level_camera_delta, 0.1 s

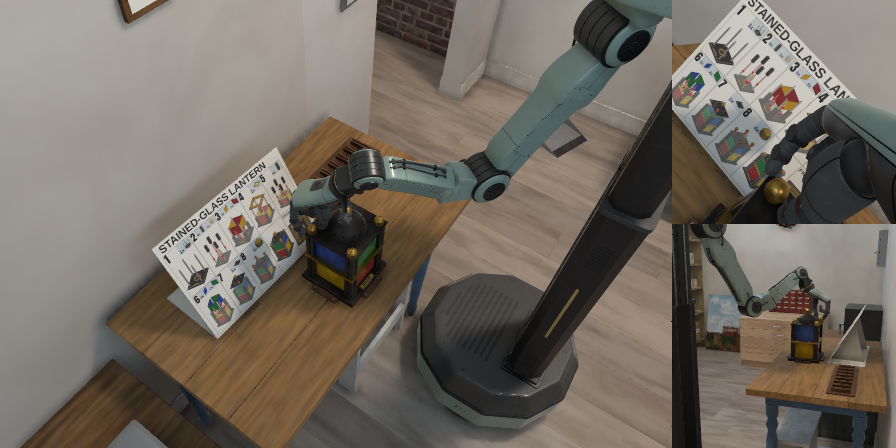R -54 1065 817, 0 100 0, -94 0 35, 7, tips 3 38 149, 36 74 150, 8 54 83, -13 50 76. Base. Camera 1285, 0 79 61, 100 -1 0

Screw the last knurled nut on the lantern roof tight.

R500500500500500500493t502509499i499492498m500500500r500500500 B500500500
